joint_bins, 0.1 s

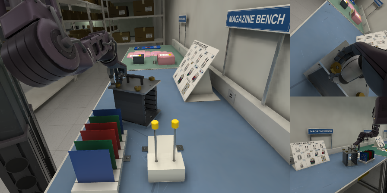R joints -6 41 -46 129 14 -56 13, 277 -60 181, 1 0 -100, 69 72 1, 33, tips 13 16 105, 20 62 106, 5 62 106, -8 34 56, -18 33 49. Torso joints 928. Base. Camera 78 -677 415, 43 80 -43, 87 -49 -6

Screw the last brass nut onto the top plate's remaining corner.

156 134 107 118 172 134 78 106 128 128 128 128 128 128 128 128 128 128 128 128 128 128 128 128 128 128 128
